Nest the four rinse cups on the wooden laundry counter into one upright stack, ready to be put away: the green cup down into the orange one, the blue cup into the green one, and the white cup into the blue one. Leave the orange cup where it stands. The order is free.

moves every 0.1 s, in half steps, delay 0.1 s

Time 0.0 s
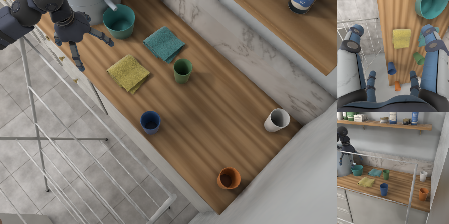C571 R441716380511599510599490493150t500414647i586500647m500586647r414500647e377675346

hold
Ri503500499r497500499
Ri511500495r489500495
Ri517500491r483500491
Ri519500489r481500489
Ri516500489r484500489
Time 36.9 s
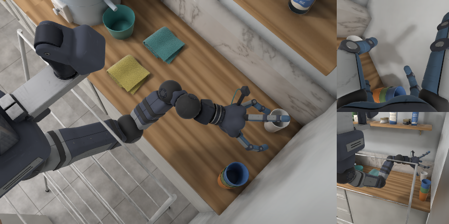C571 R583724312593534486485500401094t500445646i613500631m500555647r386500629e478737313

R549572540502478520500
R545572541502474520500
R543568541500472520500
R539566538500472520500
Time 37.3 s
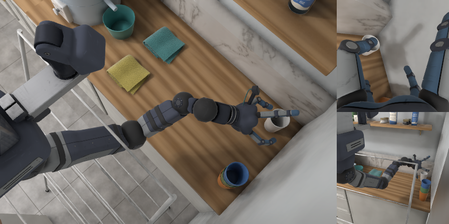C571 R593740321588547501502499400094t500445646i613500631m500555647r386500629e481737308

R535558536500470518500
R530554531498472516500
R525544525498474514500
R519534522499480510500
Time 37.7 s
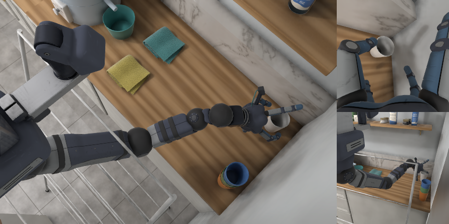C571 R599752328580558516521499402094t500445646i613500631m500555647r386500629e487732301

R509526511501488506500
R502522504
R502514500500498500500
R500512500
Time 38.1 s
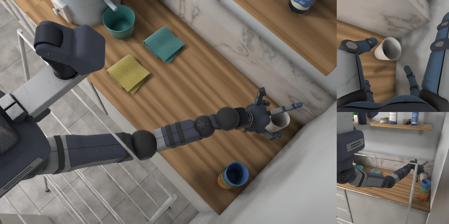C571 R601757329577560520526500403094t500445646i613500631m500555647r386500629e489731300

hold
R500502500
hold
hold
R510508503t500504500i502500498m500496500
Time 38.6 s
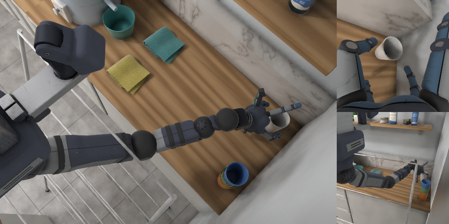C571 R601757330577560521526500403094t500445646i613500631m500555647r386500629e489731299

R521516506t500503500
R527520507t500507499i499500500m500491499r504500503
R525520505t500502500i503500498m500498500r499500500
R519518504t500503500i503500497m500497500r499500500
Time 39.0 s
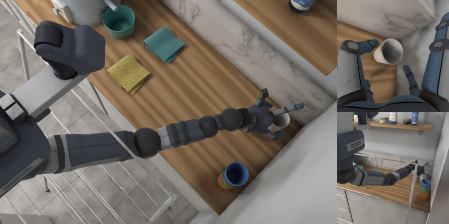C571 R606761331577560521526500403082t500450646i610500633m500548646r387500631e493724300

R513516505
R508512503t500505500m500495500
R506508501t500507500m500492500
Rt500510500m500490500r499500499
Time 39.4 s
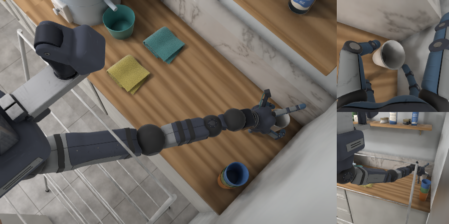C571 R608764331577560521526500403074t500455646i611500633m500545646r387500631e495720301

Rt500501500m500498500
Rt500504500i503500498m500494499r499500499
Rt500507498i499500500m500488497r503500502
Rt500509498i496500503m500487497r506500505
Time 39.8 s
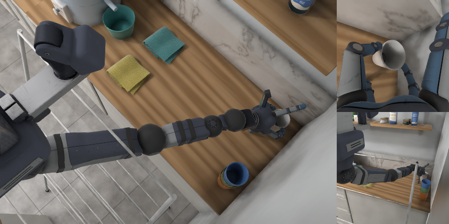C571 R608764331577560521526500403065t500459646i611500632m500540646r389500632e495719301

Rt500510498i494500505m500487497r507500505
R500496500i494500505r505500504
R500478500i493500505m500487497r504500503
R498458496r505500503
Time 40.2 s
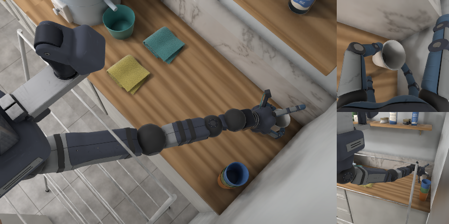C571 R608762331577560521526500403064t500460646i604500638m500540646r396500638e495720301

R492446485500498502500r503500502
R485450474498496504500i496500502
R484462464i496500503r503500501
R485476461500496502500i495500503r502500501
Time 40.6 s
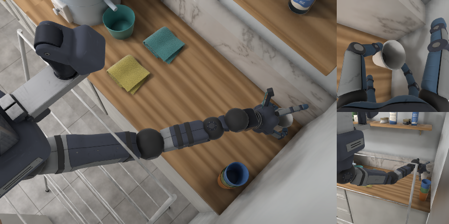C571 R605752326576562521527500404064t500460646i599500641m500540646r400500641e493724297

R491490475i497500502r503500501
Ri501500499r504500502
R500500502i501500499r505500502
Rr505500502
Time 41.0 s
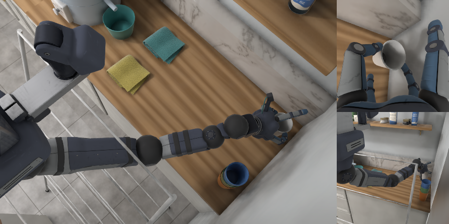C571 R604751323575562523529500404064t500460646i597500642m500540646r405500643e493726294

Ri498500501r505500502
R500490500i497500502e500492502
R500474500e500476502
R502462500e500464502
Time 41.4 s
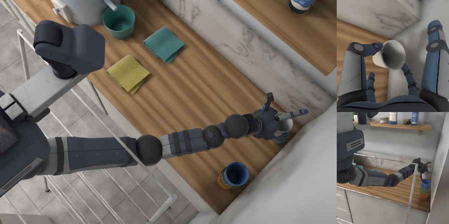C571 R604748323575562523529500404064t500460646i595500643m500540646r410500645e493724294

R502466500i500500499e500464502
R500482500e498478502
Ri500500499
Ri496500502
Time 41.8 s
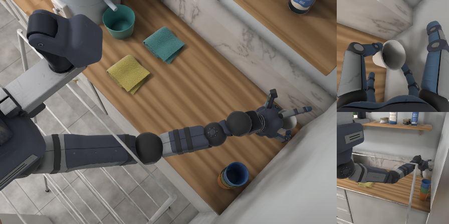C571 R604744323575562523529500404064t500460646i594500643m500540646r410500645e493718294

hold
hold
B500501500
B500508500
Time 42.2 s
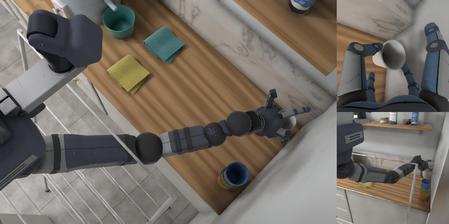C571 R604744323575562523529500404064t500460646i590500645m500540646r410500645e493719294

B500520500
B500534500
B500545500
B500554499
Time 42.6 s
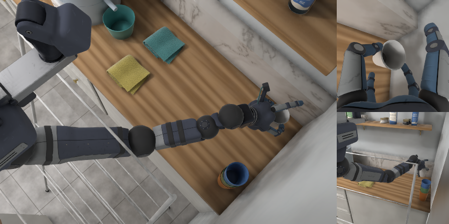C571 R595744332575562523529500404064t500460646i590500645m500540646r410500645e484719304

B500561499
B500564500
B500563500
B500559500
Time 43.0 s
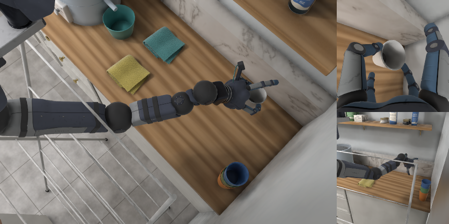C571 R577744351575562523529500404064t500460646i590500645m500540646r410500645e466719323

B500553499
B500544499
B500533500
B500520500
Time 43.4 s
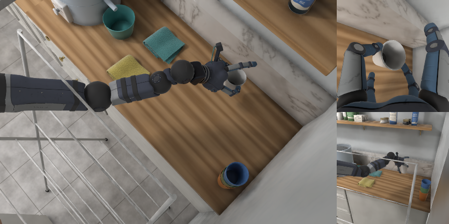C571 R563744365575562522528500404064t500460646i590500645m500540646r410500645e453719337

R502498498
hold
hold
hold
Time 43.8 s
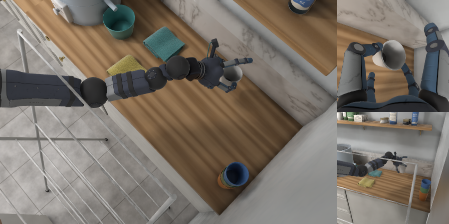C571 R562744366575562522528500404064t500460646i590500645m500540646r410500645e451719338

hold
hold
R503482475500504498500
R506462449502508496500
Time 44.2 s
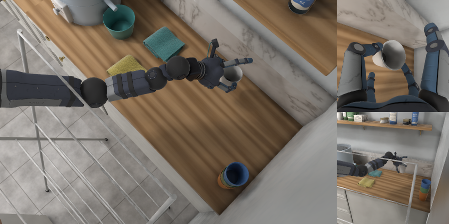C571 R563742365576561522528500404064t500460646i590500645m500540646r410500645e451719337

R507448427502512496500
R506446419502514496500
R506444413502516496500
R503448409500518496500
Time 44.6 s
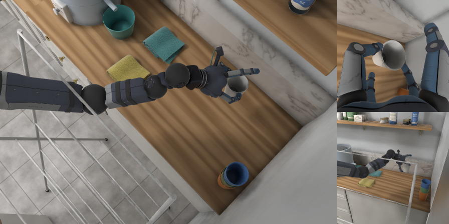C571 R564731348580559515518501402064t500460646i590500645m500540646r410500645e452718330

R501452407500518496500
R501456407500520498500
R498460403500520500500
R496464404500520500500
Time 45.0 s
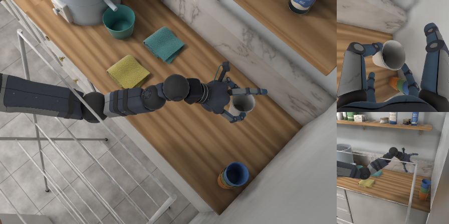C571 R564721327582557503504500400064t500460646i590500645m500540646r410500645e454717324

R494468400500522500500
R494472400500524500500
R492476398500526502500
R490480398500526502500
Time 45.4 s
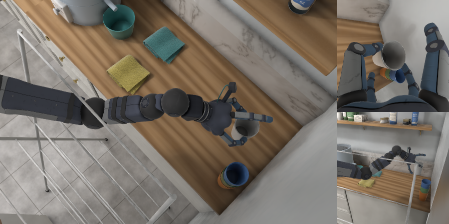C571 R562715306581558490487501401064t500460646i590500645m500540646r410500645e455714319

R490486398498526502500
R490490400498524504500
R492494414500522504500
R492498431500518504500
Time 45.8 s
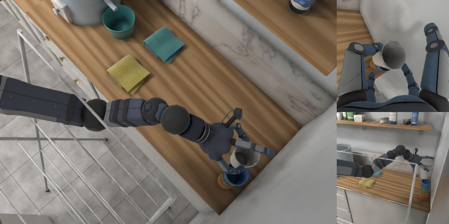C571 R560713285577560476470501404064t500460646i590500645m500540646r410500645e457708315

R495506462500510502500
R499508488
R500512500498502500500
R500510502
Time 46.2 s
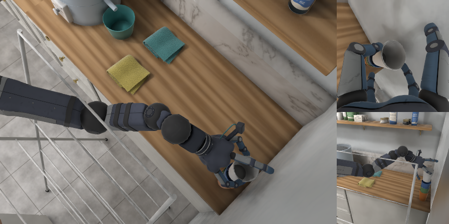C571 R559714280575560473466500406064t500460646i590500645m500540646r410500645e457707314

R502506500
hold
hold
hold
R500506502
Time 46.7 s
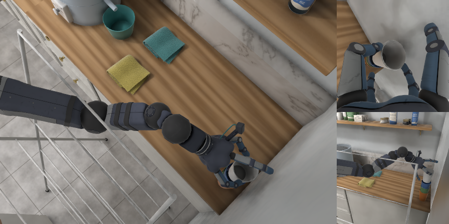C571 R559715280575560472466500406064t500460646i590500645m500540646r410500645e457708314

R502514502
R502522500
R500526498
R500532500
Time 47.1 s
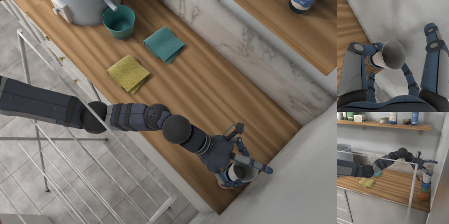C571 R560718280575560472466500406064t500460646i590500645m500540646r410500645e456710314

R500536500
R500538500
R500536500
R500528500
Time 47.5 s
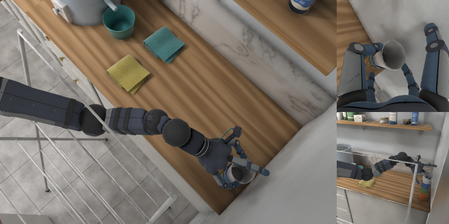C571 R559726280575560472466500406064t500460646i590500645m500540646r410500645e454714314

R500520500
hold
hold
hold
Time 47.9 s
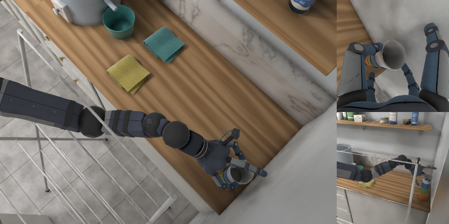C571 R560729280575560472466500406064t500460646i590500645m501540646r410500645e453716313

Rt500507498m499490498
Rt500502499m500497499
Rt500499500m500501500
hold
Rt500499500
Rt500499500m500501500
R500500500t500497500m500503500
Rt500495500i508500496m499506500r492500496
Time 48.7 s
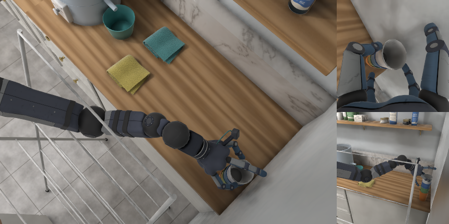C571 R559730280575560472466500406069t500457646i590500645m501542646r410500645e453716313

Ri514500492r486500492
Ri518500488r486500492
R498498500i513500491r487500492
R492488503t500496500i511500492m500504500r490500493
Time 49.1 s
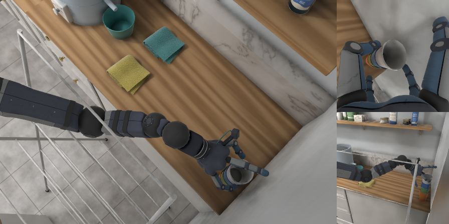C571 R559729280575560472466500406078t500453646i607500635m500547646r395500636e453716313

R485476506500500498500t500492500m500508500r491500493
R475464511499500494500t500490500i505500496m500510500
R467456512497500490500
R463452512494500485500
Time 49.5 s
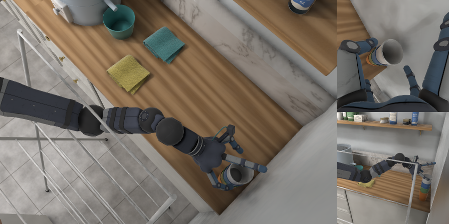C571 R554722282578557472466500406096t500443646i614500630m501556646r386500630e452719316

R463454514492500481500r499500499
R467460512492500481500
R475470509494502483500
R486484504497502488500
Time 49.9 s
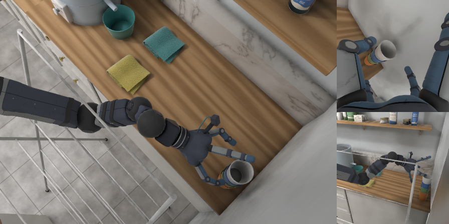C571 R548713284584544469466500406099t500442646i614500629m501557646r386500629e448725320

hold
hold
hold
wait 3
R502500498
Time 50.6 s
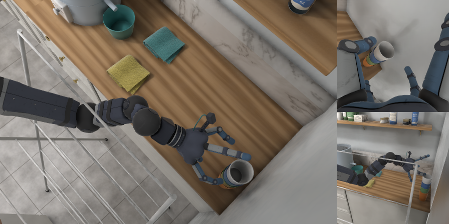C571 R547713285585542469466500406099t500442646i614500629m501557646r386500629e447726320

hold
hold
hold
hold
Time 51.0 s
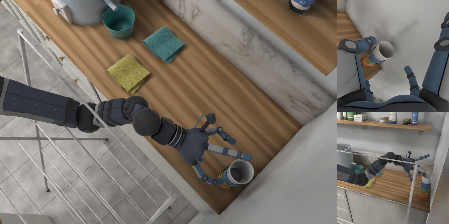C571 R547713284585542469466500406099t500442646i614500629m501557646r386500629e447726320

hold
hold
hold
hold
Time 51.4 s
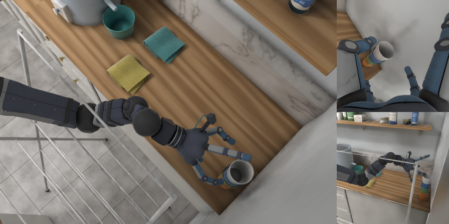C571 R547713284585542469466500406099t500442646i614500629m500557646r386500629e447726320

hold
hold
hold
hold
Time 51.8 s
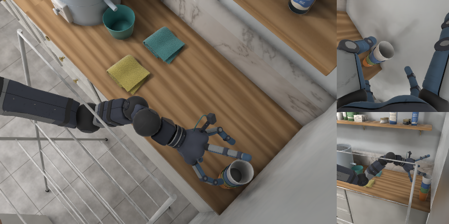C571 R547713284585542469466500406099t500442646i614500629m501557646r386500629e447726320

done
